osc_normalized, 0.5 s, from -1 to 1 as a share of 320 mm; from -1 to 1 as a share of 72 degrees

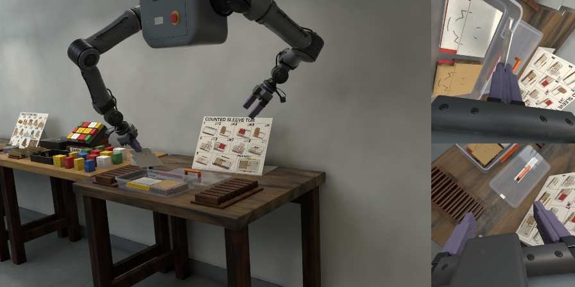R 389 71 1141, -39 56 -74, 53 79 32, 94. L 49 472 985, 59 7 -81, 74 36 57, 0. Base. Camera -1108 -1337 1398, 66 73 -19, 73 -68 -6

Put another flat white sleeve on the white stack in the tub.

[0.000, 0.000, 0.000, 0.000, 0.000, 0.000, -1.00, -0.030, -0.005, -0.072, 0.125, -0.058, -0.141, 0.99, 0.000, 0.000, 0.000]
